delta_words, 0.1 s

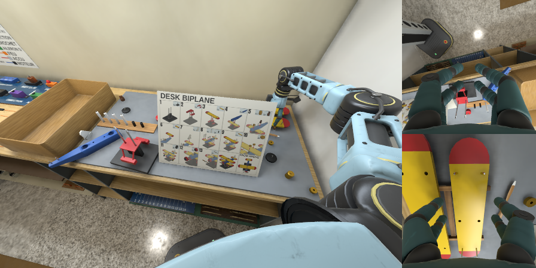R 361 511 542, 0 100 0, -16 0 -99, 87, tips 19 -52 131, 19 52 131, -19 52 132, -19 -52 131. L -443 286 85, 0 100 0, -91 0 42, 19, tips 19 18 131, 19 -18 131, -19 -18 131, -19 18 131. Base. Head -21 50. Camera 574, 0 77 64, 100 0 0

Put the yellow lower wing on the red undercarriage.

R down 23 near 1 tipaway 0 close 1t500500500i500500500m500500500r500500500 L right 0t500500501i500500500m500500500r500500500 B500500500
